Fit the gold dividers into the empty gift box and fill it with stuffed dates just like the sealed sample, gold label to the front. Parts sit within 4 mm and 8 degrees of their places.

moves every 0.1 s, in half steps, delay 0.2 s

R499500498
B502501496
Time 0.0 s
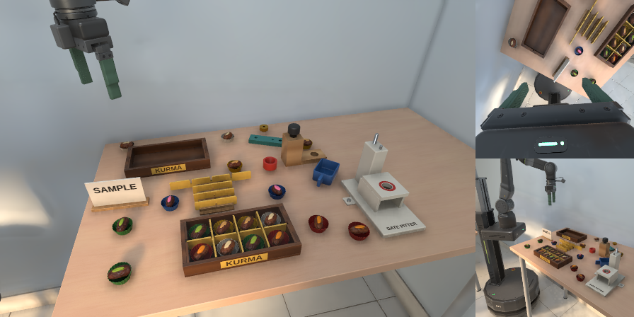C535 R431553388500600500573500432110e365453338

B506505487
B512510474
B518515461
B524519450
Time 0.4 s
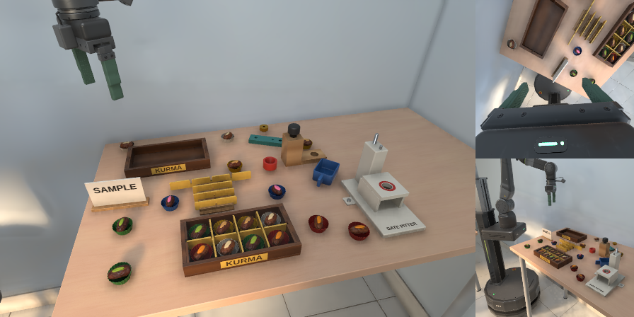C535 R433553387500600500571500430110e365453338

R499500503 B528523440
B531525433
B534526428
B535526426
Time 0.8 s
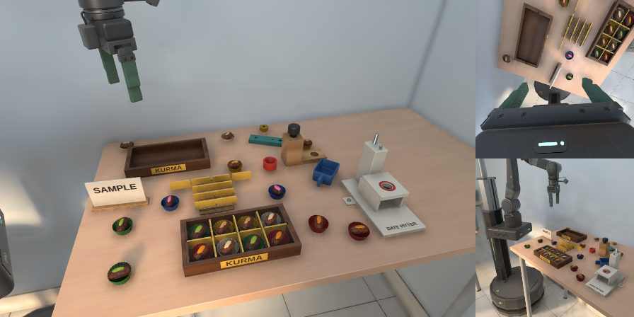C535 R446553385500600500559500419110e370453347

B535526426
B534526428
B532525433
B528522440
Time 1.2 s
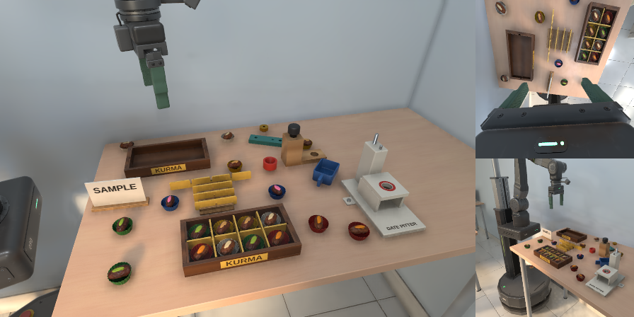C535 R463553378500600500540500408110e381453358

B523518449
R498498496 B518515459
B513511472
B507506485
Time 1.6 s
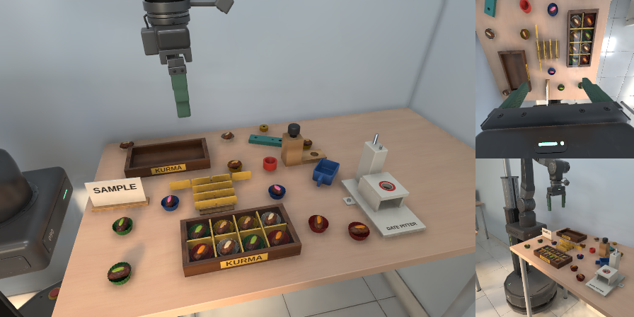C535 R475553371500600500523500403110e391453366

hold
hold
hold
hold
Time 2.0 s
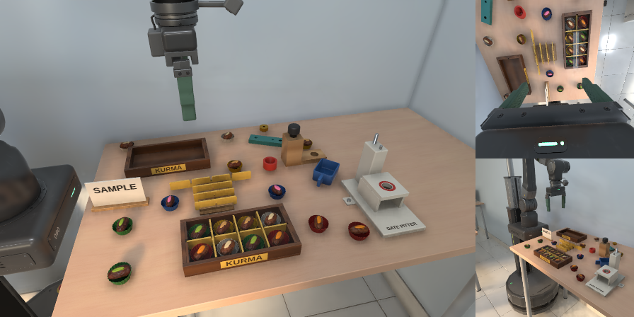C535 R477553369500600500519500402110e394453367

hold
hold
R500518509500500500460
R502538517500500500460
R504560529500500500460
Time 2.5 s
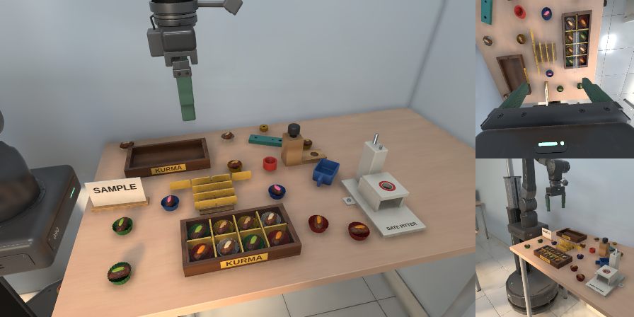C535 R477553369500600500519500402110e394453367

R505576536
R505584540500500500460
R505584540500500500460
R505586540501500497463
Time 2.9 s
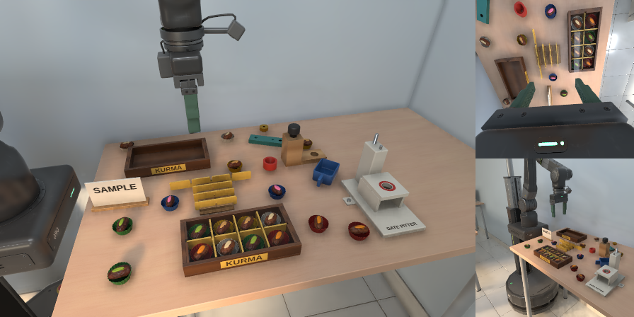C535 R478565375500600500519500402072e401455371

R505586540
R505584540500498500500
R507584539
R504584534
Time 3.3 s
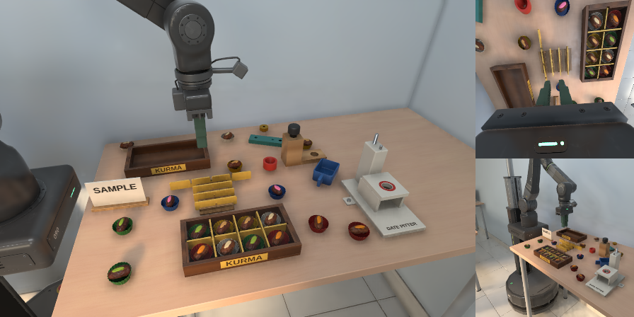C535 R479584384500600500519500402016e414460378

R503580528
R501560515
R498540505
R496518502
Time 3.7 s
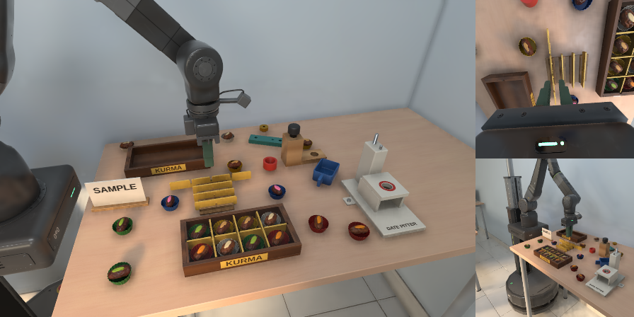C535 R481603391500600499520499402016e428469386

hold
R499498498
hold
hold
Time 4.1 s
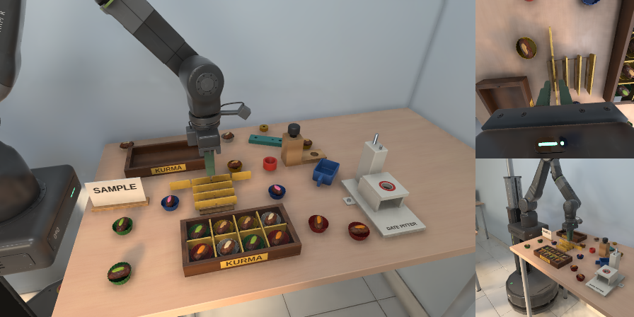C535 R481609392500600500520500402016e431472388

hold
hold
hold
R497498499
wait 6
R497510499
R500522500
R500526500
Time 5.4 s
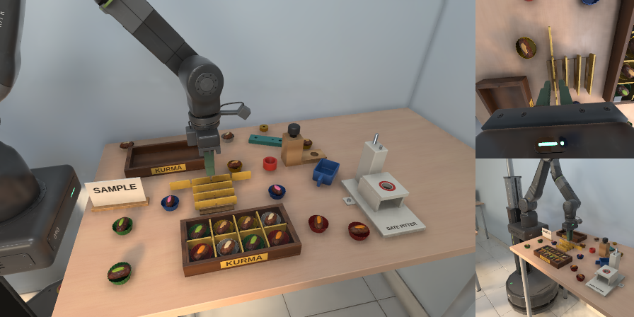C535 R481609392500600500520500402016e431472388

R497524499
R497518499
R499514498
hold
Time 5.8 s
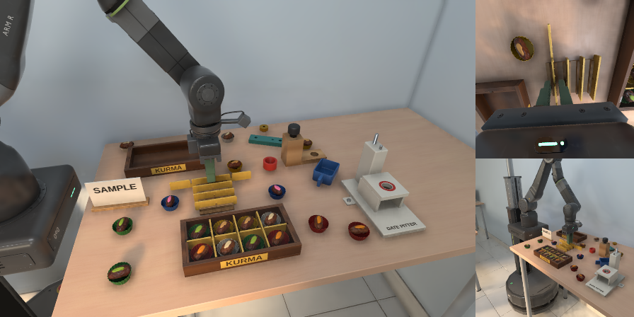C535 R481614392500600500520500402016e435475390

hold
R498498501502500499484
hold
hold
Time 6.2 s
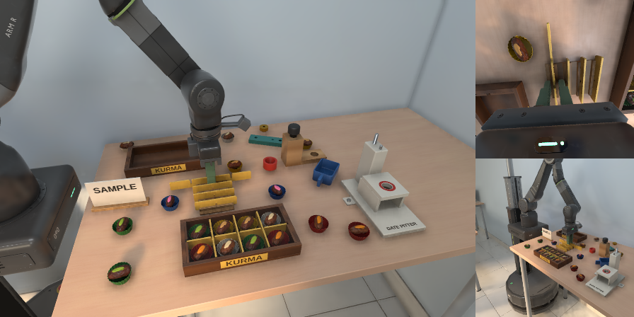C535 R481616392500600500520500402016e436476390

hold
hold
hold
R499478498
R497458499
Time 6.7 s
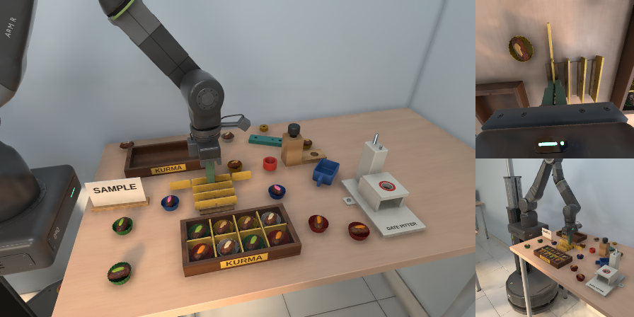C535 R481616392500600500520500402002e436476390

R492450502
R485452510
R466464526
R447478541
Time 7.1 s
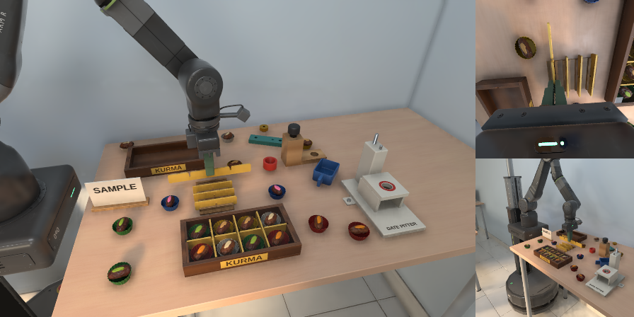C535 R480609392500600500520500402002e431472388

R433488553
R426494557
R422500559500502500500
R425500559
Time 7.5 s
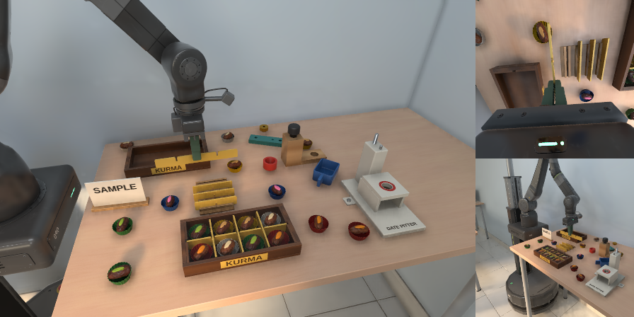C535 R470603401500600500520500402002e421467391

R431502554
R441506547
R459514530
R479518516
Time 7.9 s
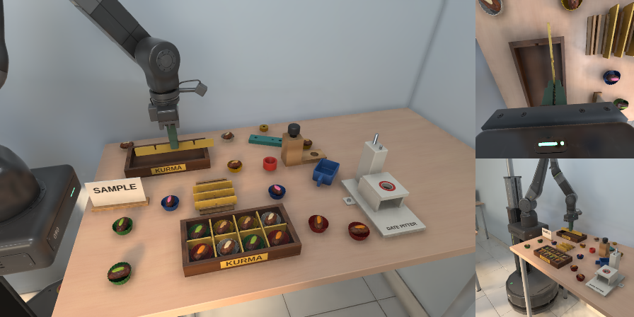C535 R454604414501600500519499402002e412464398

R491512505
R497504499
hold
hold
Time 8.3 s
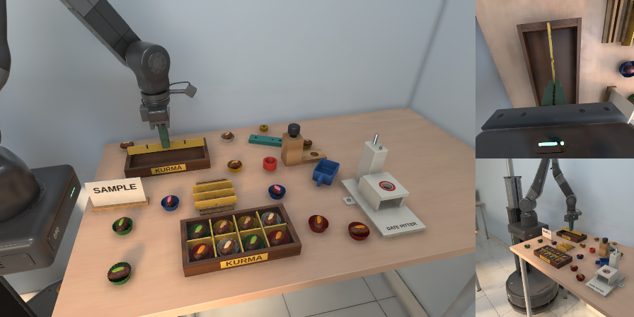C535 R449607419500600500519500402002e410466402

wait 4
R499500498
R497504499500498500500
R497508499
R499510498
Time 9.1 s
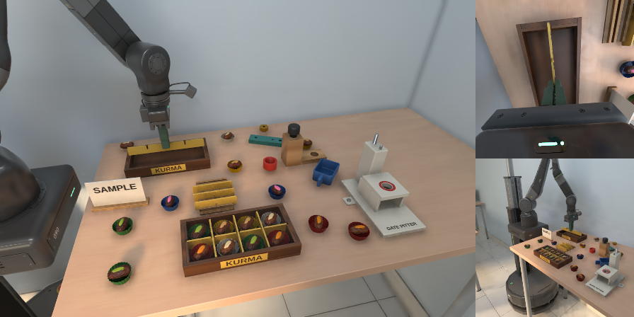C535 R449607418500600500519500402002e410466402

R499510498
R499510498
R500510500
R499510498
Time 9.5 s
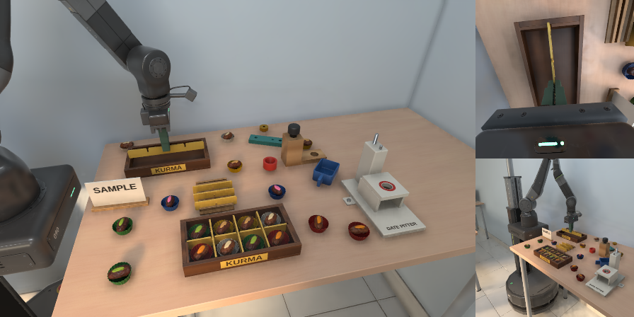C535 R448609418500600500520500402002e412467404

R499510498
R499510498
R500510500
R499510498
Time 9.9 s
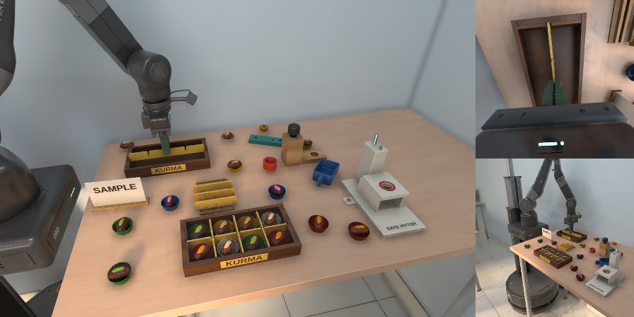C535 R448612418500600500520500402002e413468405

R499510498
R499510498
R499510498
hold
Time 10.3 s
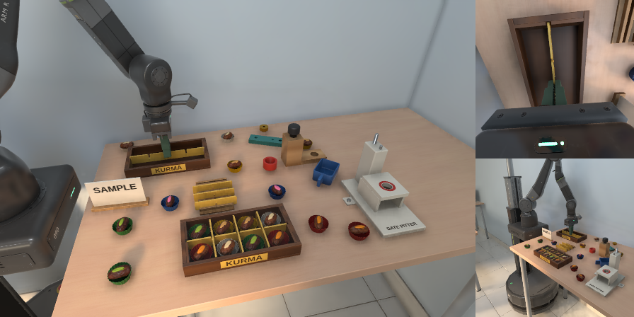C535 R449615418500600500520500402002e415470407

hold
R499498498
hold
hold
hold
R499500498500500500514
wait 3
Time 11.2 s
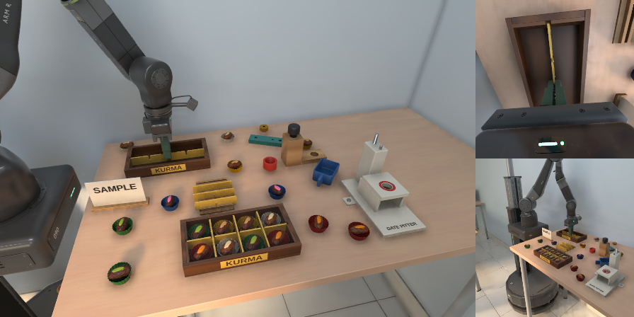C535 R449615418500600500520500402002e416471408

hold
hold
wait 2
R499476498
R501456497
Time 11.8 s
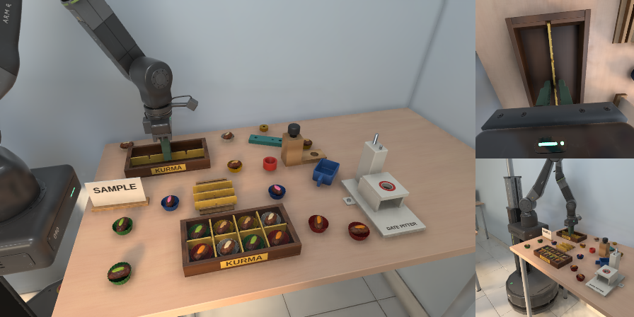C535 R449616418500600500520500402016e416471408

R508452489
R523462479
R547476460
R568488444
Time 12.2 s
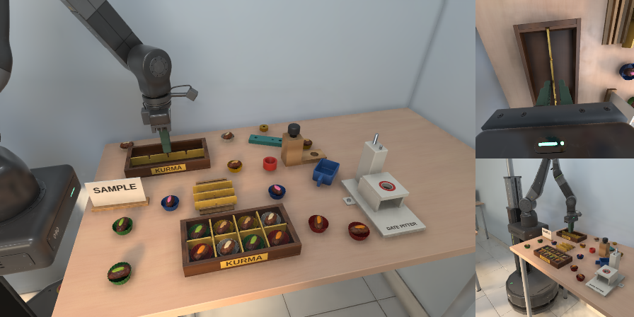C535 R450607417500600500520500402016e412467403

R579496434
R581500431
R581500431
R582500432
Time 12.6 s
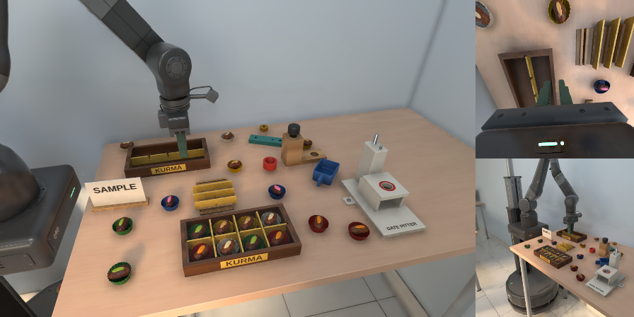C535 R465605405500600500520500402016e418466395

R578502437
R569504442
R547512460
R525518478
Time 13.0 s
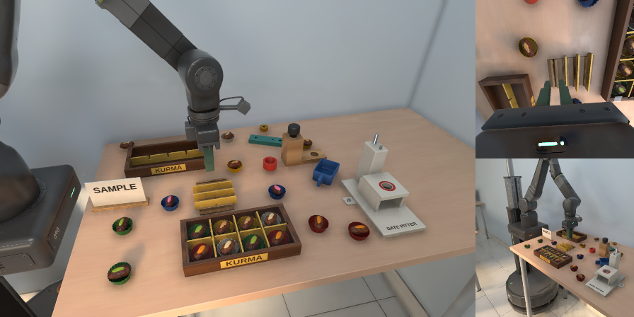C535 R483606390500600500520500402016e429470387

R510514493
hold
hold
hold
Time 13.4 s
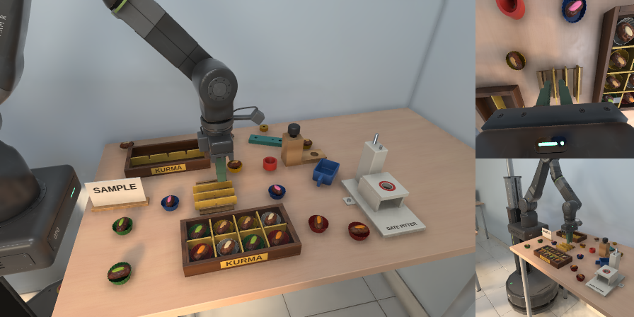C535 R488609386500600500520500402016e435474385

R497498499
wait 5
R498512501
R498524501
R498526501
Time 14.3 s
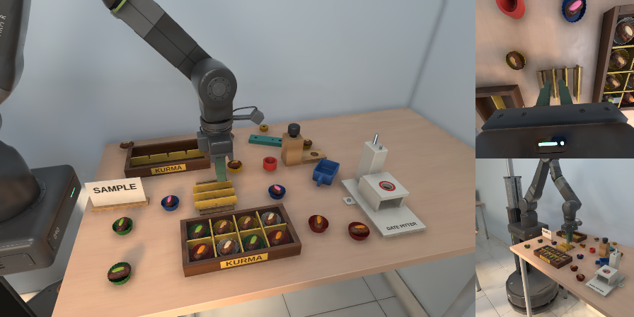C535 R488609386500600500520500402016e435474385

R498522501
R497518499
R499514498
hold
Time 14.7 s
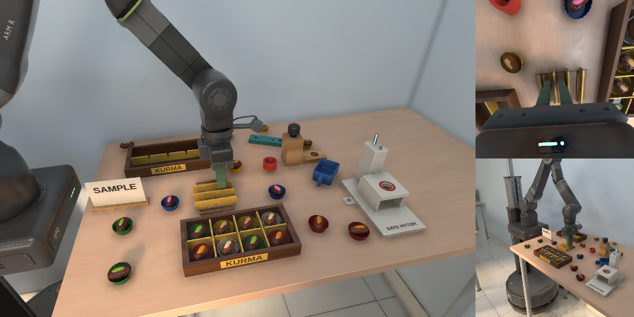C535 R488615386500600500520500402016e439477386

hold
R498498501500500500484
hold
hold
hold
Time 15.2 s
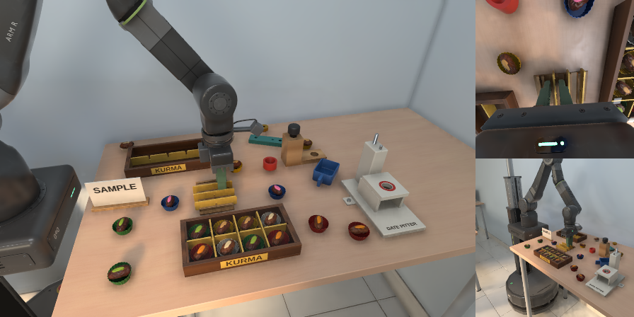C535 R488616386500600500520500402016e440478387

hold
hold
hold
hold
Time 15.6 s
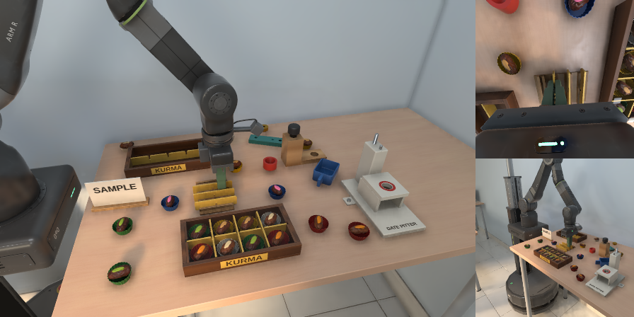C535 R488616386500600500520500402002e440478387

R499476498
R497454499
R491444505500494500500
R484448508500488500500
R474466516500478500500
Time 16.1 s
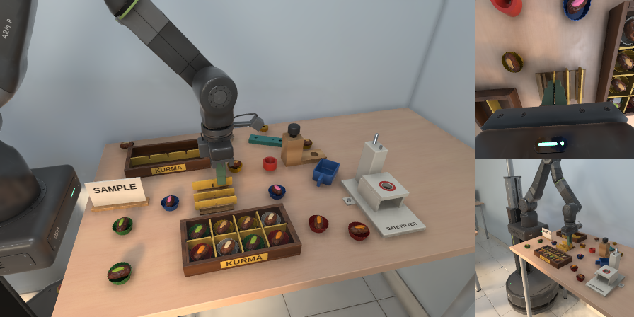C535 R488611386500600500520500402002e437475386

R465484523500470500500
R459494526500468500500
R457498527500466500500
R455500526501464502500
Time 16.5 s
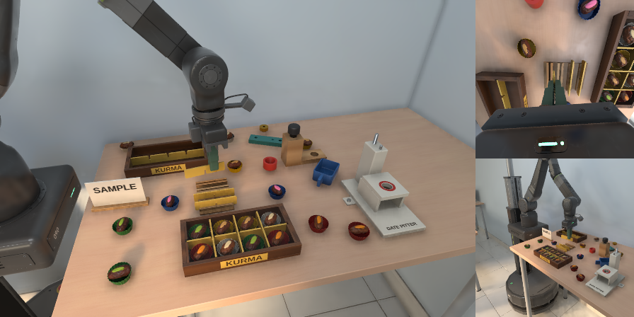C535 R483604390500600500535500406002e429470386

R455498526501464502500
R457498527500464500500
R457500527500464500500
R456498528500464500500
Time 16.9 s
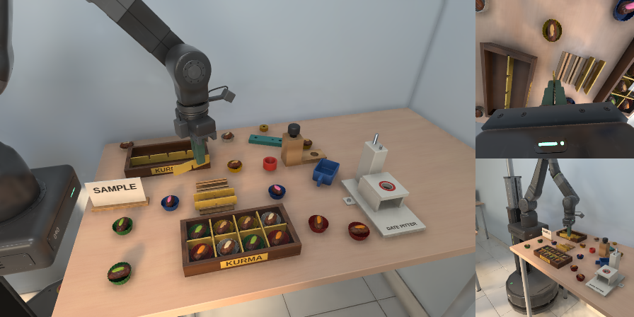C535 R473603396500600500559500419002e423467389

R456498528502464499500
R457498525501464502500
R457500525501466502500
R457500527500466500500
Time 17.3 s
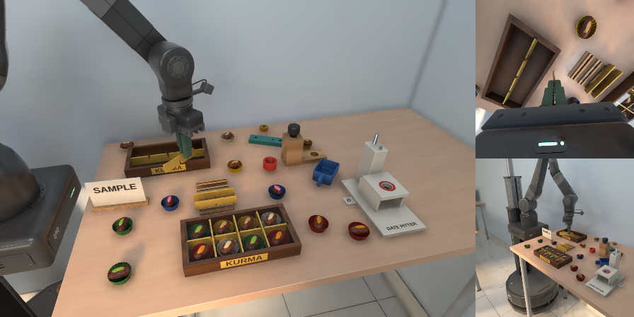C535 R464603402500600500579500438002e418465392

R457498527500464500500
R457498527500464500500
R456500528502464499500
R456500528503464501500
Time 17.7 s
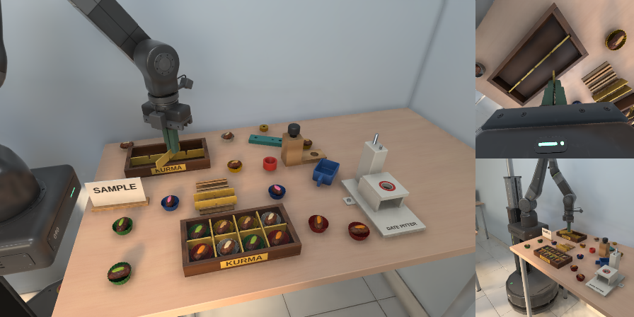C535 R455603408500600499592500462002e412464395

R457498525501464502500
R457498525500464500500
R457500527500464500500
R459502526500466500500
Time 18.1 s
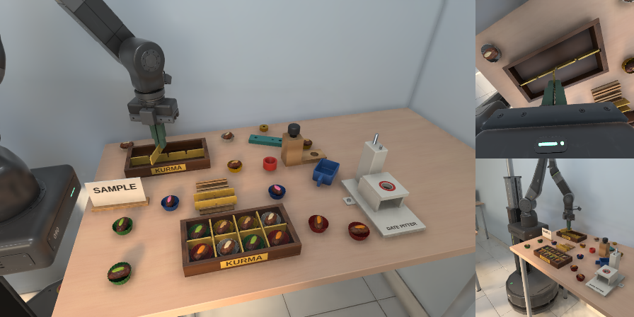C535 R445603415500600500600500492002e405462398

R465504523501470502500
R473512514501480502500
R485520506500488500500
R495516503
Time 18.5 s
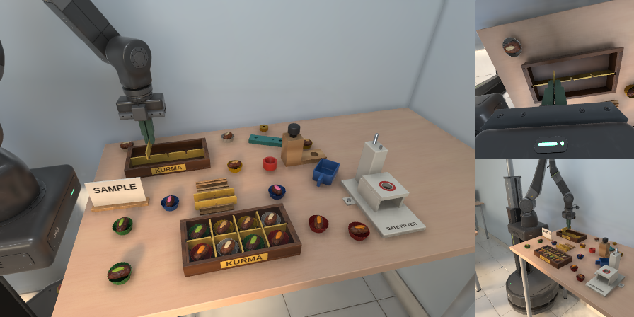C535 R436604421500600500599500516002e402463402

hold
hold
R499498498
hold
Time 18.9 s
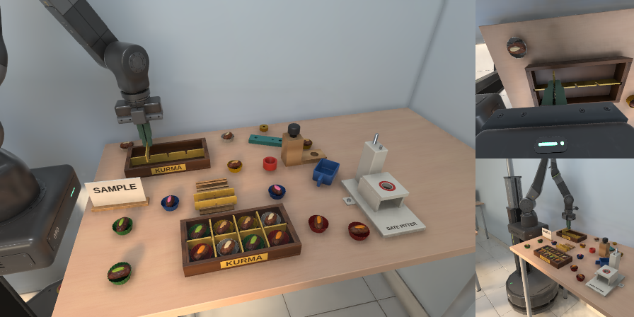C535 R435607421500600500598500519002e402464404

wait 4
R499502498
R499504498
R501508497
R501510497
R499510498
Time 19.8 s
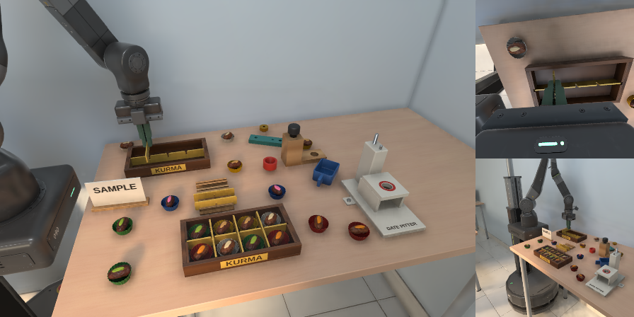C535 R435608421500600500598500519002e403464404

R499510498
R499510498
R499510498
R499510498
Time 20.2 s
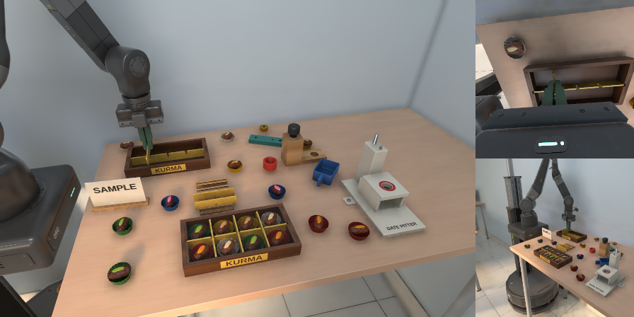C535 R435610421500600500598500519002e405466407

R499510498
R499510498
R499510498
R499510498
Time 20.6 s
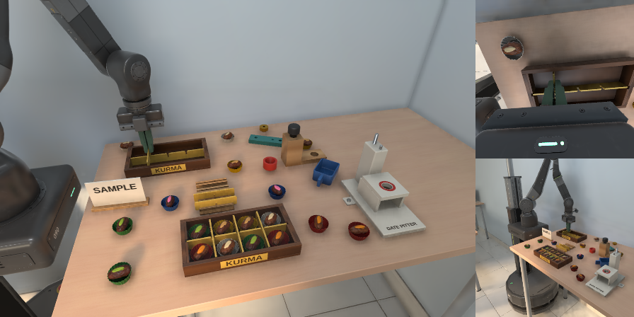C535 R435612421500600500598500519002e406467409

R499510498
R500510500
hold
hold
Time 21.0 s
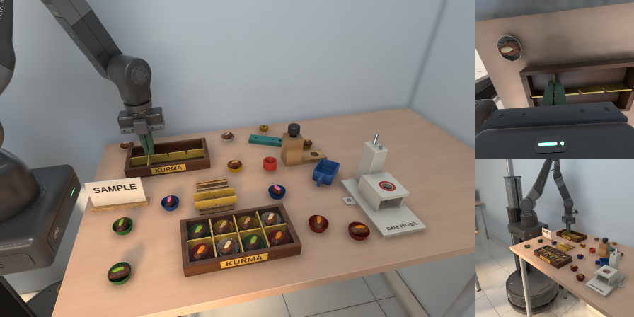C535 R435615421500600500598500519002e407469411

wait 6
R499500498500498500514
hold
hold
hold
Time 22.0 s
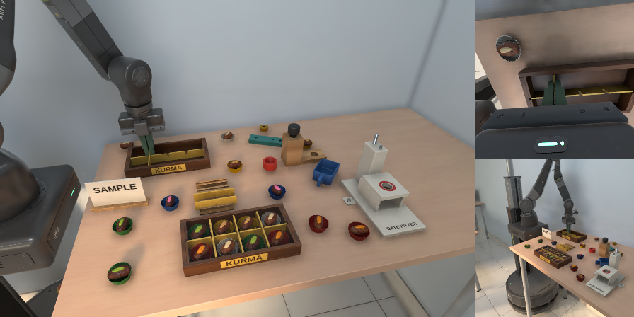C535 R435616421500600500598500520002e408469411

hold
R499498498
hold
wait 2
R499478498
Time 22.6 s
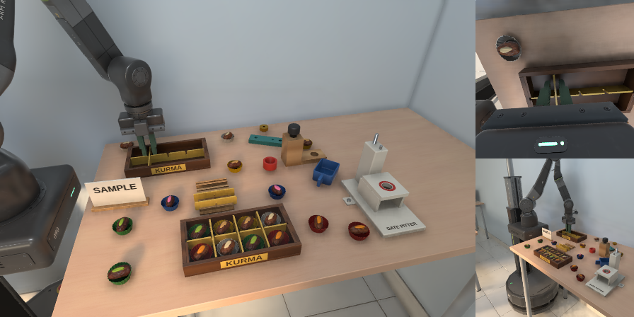C535 R435616421500600500598500520016e408469411

R501456497500502500500
R507450492502506499500
R515460485500512500500
R526476477500522500500
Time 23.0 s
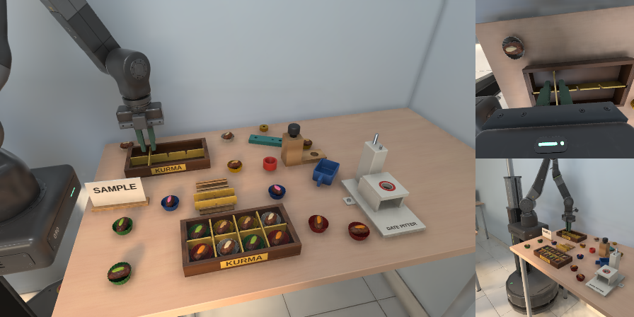C535 R435610421500600500598500519016e405466407

R537490472500532500500
R542496467500536500500
R543498466500536500500
R542500464500534500500
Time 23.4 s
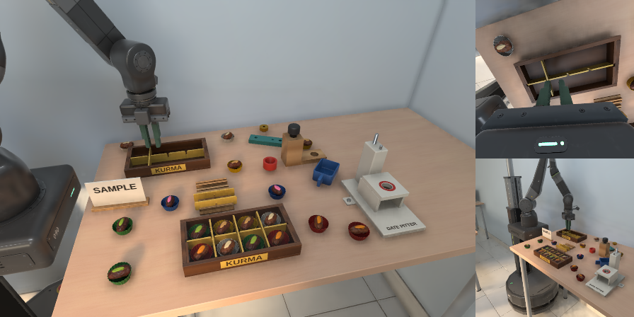C535 R442605416500600500600500500016e405463400

R542500464500534500500
R543500466500536500500
R542500467499536498500
R541500465499536498500
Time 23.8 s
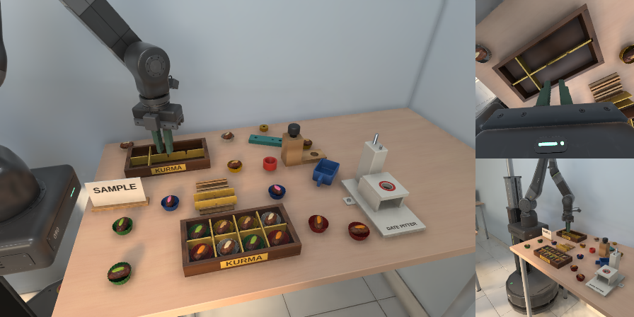C535 R453605408499600501595501470016e413464395

R541498465500536500500
R542498464500536500500
R543498466499534498500
R542500467500534500500
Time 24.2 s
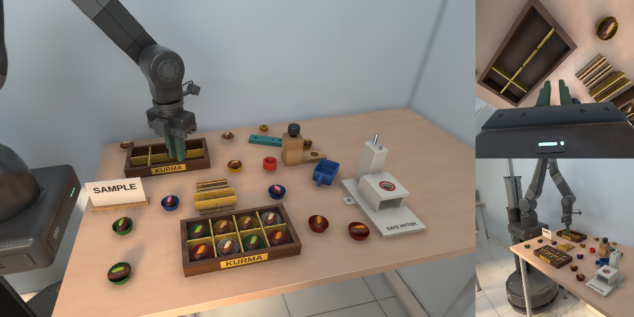C535 R461605401500600500585501448016e417465393

R542500467500536500500
R542500467500536500500
R541498465499536498500
R541498465499536498500
